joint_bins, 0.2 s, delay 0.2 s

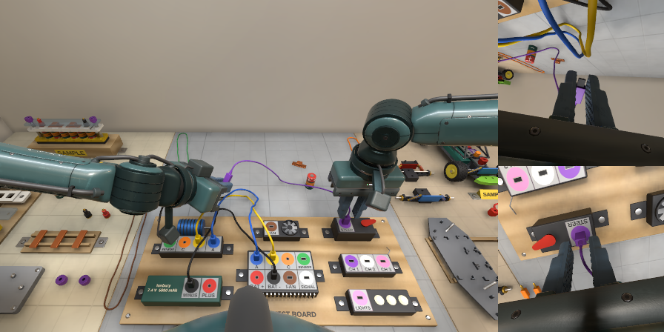R joints 106 48 -118 113 94 -72 62, 415 -207 885, -1 -1 -100, 0 100 -1, 20. L joints 97 43 -118 126 27 -44 79, 464 55 912, 61 -46 -64, 61 79 0, 12. Torso joints 363. Base. Head 0 43. Camera 112 0 1296, 73 0 -68, 0 -100 0

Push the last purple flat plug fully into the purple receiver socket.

129 107 134 100 161 118 135 46 128 128 128 128 128 128 128 0 128 128 128 128 128 128
